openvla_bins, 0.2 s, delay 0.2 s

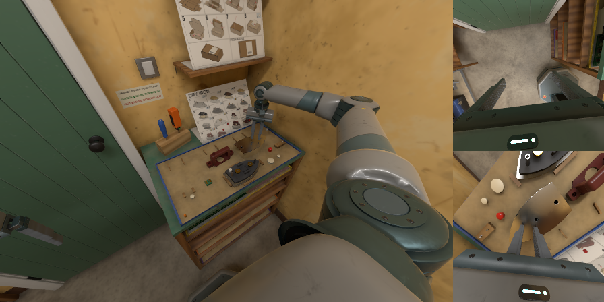R 165 -81 851, 0 72 69, -95 -21 21, 25. L -534 278 398, 0 71 70, 83 -39 40, 128. Base. Head -34 44. Camera 621, 0 -71 -70

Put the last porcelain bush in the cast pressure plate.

150 106 151 128 155 156 49 128 128 128 128 128 128 255 128 128 128 128 128
